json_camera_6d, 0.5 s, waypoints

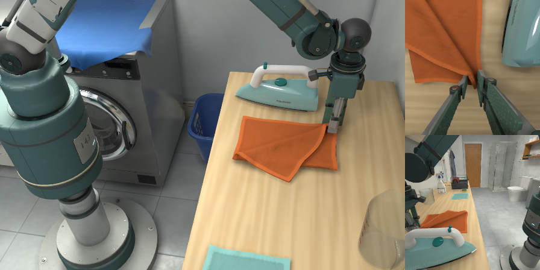R 407 -38 1207, 6 73 69, 23 -68 70, 28. Camera 1662, -6 -72 -69
{"arm": {"position": [0.407, -0.038, 1.207], "rotation": [-0.973, -0.116, 0.202, 0.226, -0.679, 0.699], "gripper": 0.028}}

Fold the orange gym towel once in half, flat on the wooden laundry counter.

{"arm": {"position": [0.406, -0.058, 1.196], "rotation": [-0.975, -0.110, 0.196, 0.217, -0.680, 0.700], "gripper": 0.027}}
